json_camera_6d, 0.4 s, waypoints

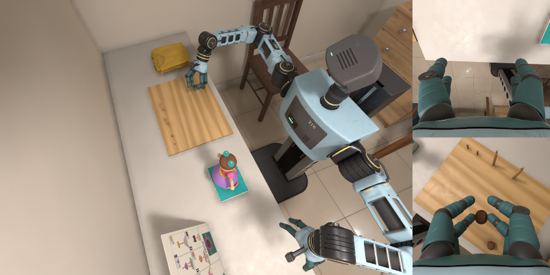R -61 -261 1019, -31 80 52, -83 -49 26, 20, tips 19 -18 131, 19 18 131, -19 19 131, -19 -19 131. L 297 340 644, 2 46 89, -39 -81 43, 112, tips 19 66 131, 19 -66 131, -19 -66 131, -19 66 131. Base. Camera 945, -2 -46 -89
{"right": {"position": [-0.061, -0.261, 1.019], "rotation": [-0.460, 0.352, -0.816, -0.833, -0.488, 0.259], "gripper": 0.020, "thumb": [0.019, -0.018, 0.131], "index": [0.019, 0.018, 0.131], "middle": [-0.019, 0.019, 0.131], "ring": [-0.019, -0.019, 0.131]}, "left": {"position": [0.297, 0.340, 0.644], "rotation": [-0.921, 0.355, -0.161, -0.389, -0.814, 0.431], "gripper": 0.112, "thumb": [0.019, 0.066, 0.131], "index": [0.019, -0.066, 0.131], "middle": [-0.019, -0.066, 0.131], "ring": [-0.019, 0.066, 0.131]}, "base": [0.000, 0.000, 0.000]}

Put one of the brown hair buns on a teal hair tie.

{"right": {"position": [-0.024, -0.183, 0.878], "rotation": [-0.209, 0.444, -0.871, -0.969, -0.212, 0.125], "gripper": 0.020, "thumb": [0.019, -0.018, 0.131], "index": [0.019, 0.018, 0.131], "middle": [-0.019, 0.014, 0.130], "ring": [-0.019, -0.014, 0.130]}, "left": {"position": [0.297, 0.340, 0.644], "rotation": [-0.921, 0.355, -0.161, -0.389, -0.815, 0.429], "gripper": 0.112, "thumb": [0.019, 0.066, 0.131], "index": [0.019, -0.066, 0.131], "middle": [-0.019, -0.066, 0.131], "ring": [-0.019, 0.066, 0.131]}, "base": [0.000, 0.000, 0.000]}
